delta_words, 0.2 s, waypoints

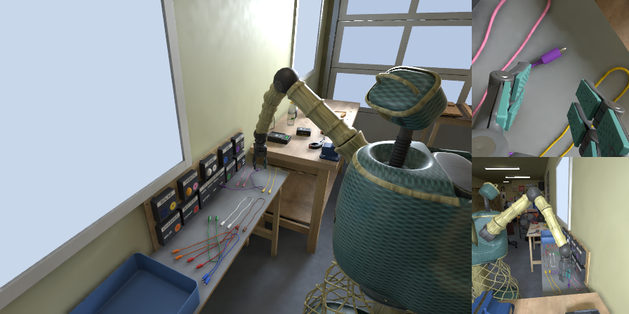R 139 878 1486, 0 100 3, 100 0 6, 56. Base. Camera 942, -1 48 88, 100 2 0

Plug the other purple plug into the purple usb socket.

R left 3 up 5 cw 3 B500500500
